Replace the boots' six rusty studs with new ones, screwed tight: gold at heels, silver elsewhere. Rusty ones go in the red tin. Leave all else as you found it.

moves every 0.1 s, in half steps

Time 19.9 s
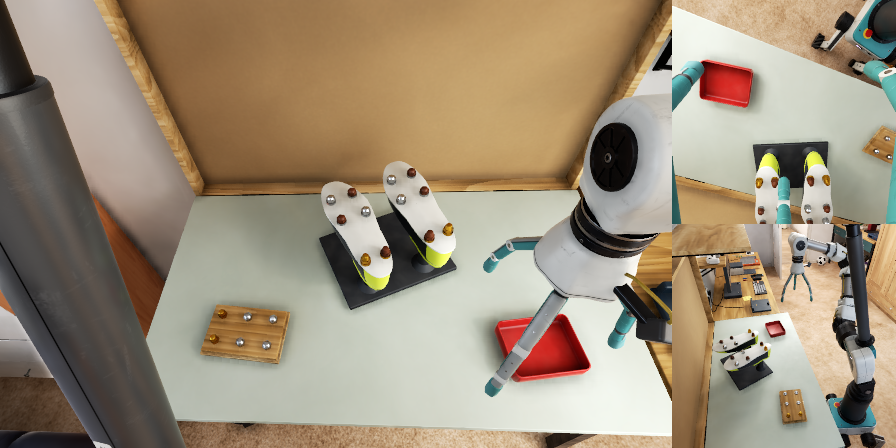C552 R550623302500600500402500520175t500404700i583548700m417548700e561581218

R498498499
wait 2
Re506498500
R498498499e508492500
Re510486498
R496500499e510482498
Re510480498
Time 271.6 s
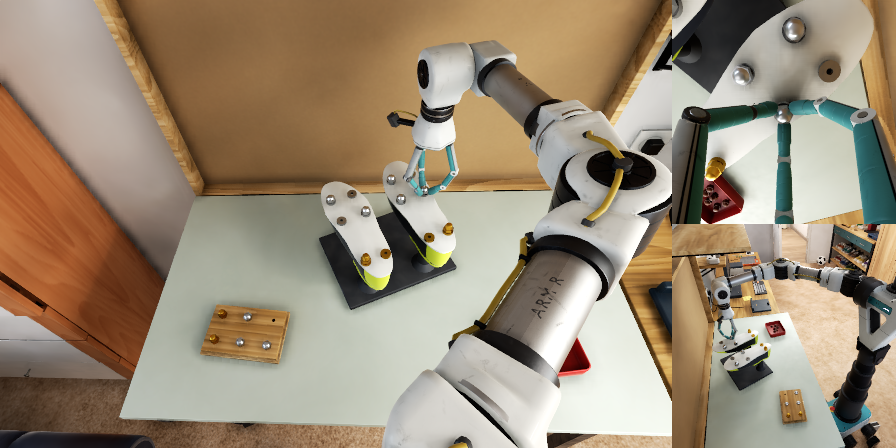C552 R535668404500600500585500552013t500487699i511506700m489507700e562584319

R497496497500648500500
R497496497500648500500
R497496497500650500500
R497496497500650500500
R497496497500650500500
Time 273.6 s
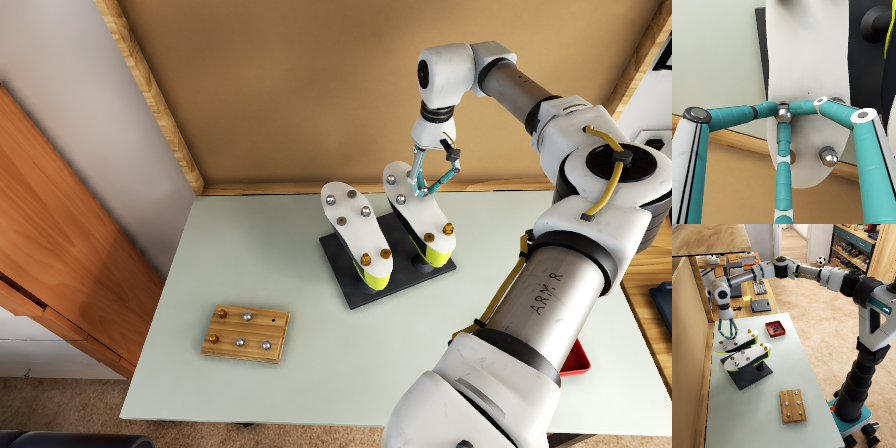C552 R534668404500600500405500532013t500487699i511506699m489506700e561582319

R500498498500642500500e497496503
R499498496500604500500t500507498i489495496m508492496
R499498496500562500500t500509497i487495495m509492495
Rt500510496i486494494m511491495
Rt500508498i489495496m508492497
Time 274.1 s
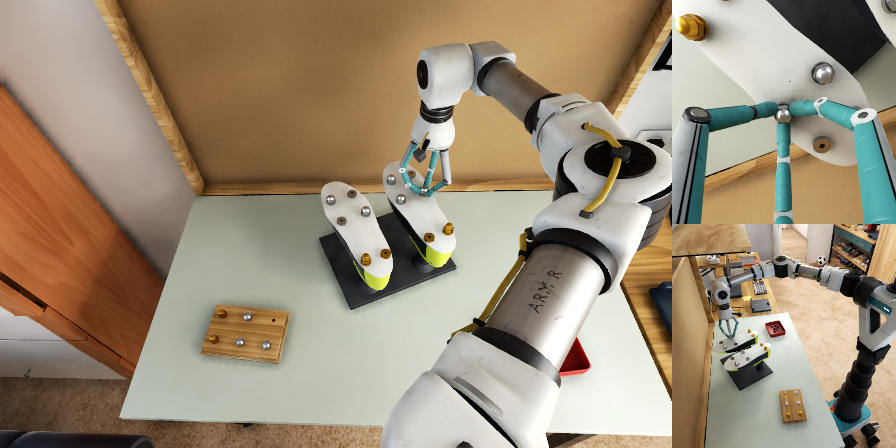C552 R534668404500600500445500583013t500487699i511506699m489506699e561581319

hold
hold
R500498498500496500500t500506498i492496497m507494497
R500498498500490500500t500502499i497499499m502498499
R500498498500476500500t500499500i501500500m500501500
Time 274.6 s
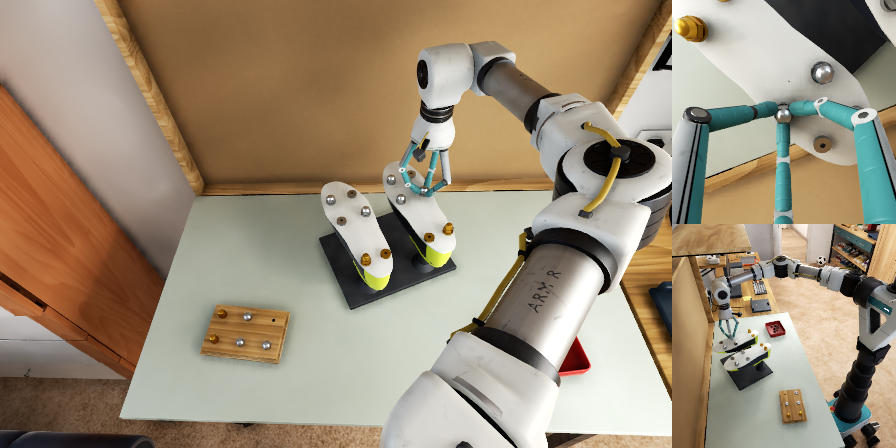C552 R534668404500600500444500583014t500486700i511507699m488506700e561581319

R499498496500460500500t500499500i501500500m499501500
R497498497500428500500t500498500i501501500m498501500
R497496497500396500500t500497500i502501500m498501500
R497496497502372500500t500496500i503502500m496502500
R497496497502360500500
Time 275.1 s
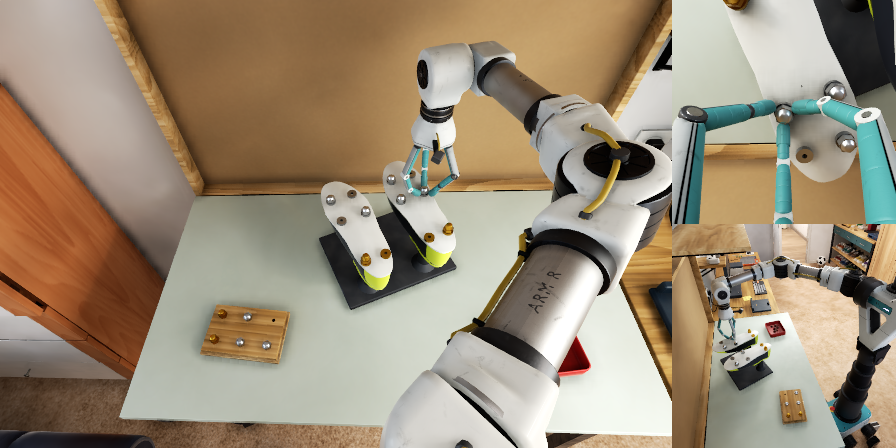C552 R535668404500600500411500546021t500482700i514509700m485508700e561582319

R499496496502356500500
R500496498500356500500i501500500m499501500
R500496498500356500500e495502505
R498496499500356500500
R497498497500356500500
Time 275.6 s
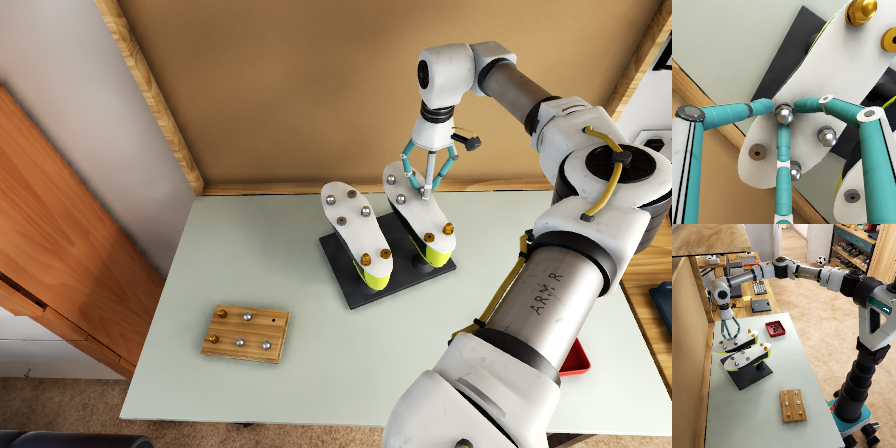C552 R535668404500600500412500453025t500481700i516509700m483509700e561582319

R497496497502356500500
R497496497502356500500
R499496496500354500500
R499498496500354500500
R500498498500354500500
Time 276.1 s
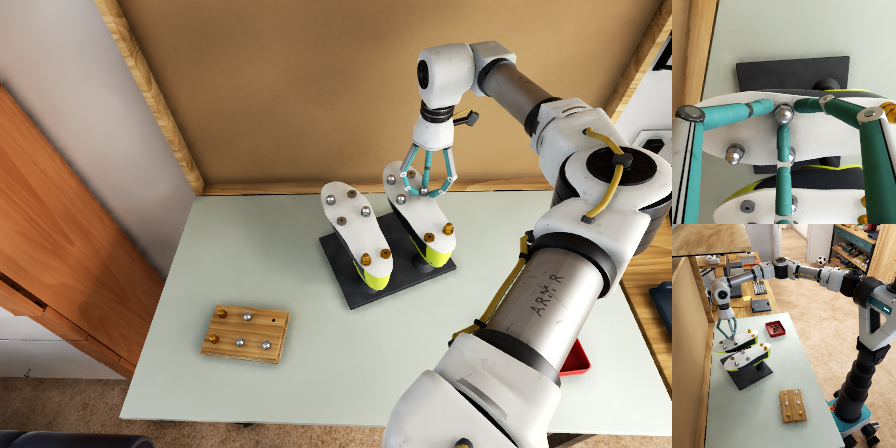C552 R535668404500600500489500401025t500481700i516509700m483509700e562583319

R498498499500356500500e496502501
R499496496502356500500
R497496497502356500500
R497496497500356500500
R499496496500356500500
